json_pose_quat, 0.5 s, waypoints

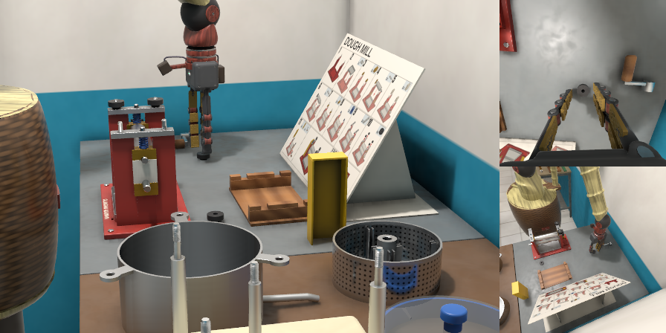R 533 254 42, 0 0 -100, 0 100 0, 46. Camera 126 -1412 523, 28 91 -30, 95 -30 -1
{"arm": {"position": [0.533, 0.254, 0.042], "rotation": [0.002, 0.002, -1.000, 0.002], "gripper": 0.046}}

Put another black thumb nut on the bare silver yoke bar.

{"arm": {"position": [0.533, 0.253, 0.027], "rotation": [0.000, 0.002, -1.000, 0.000]}}
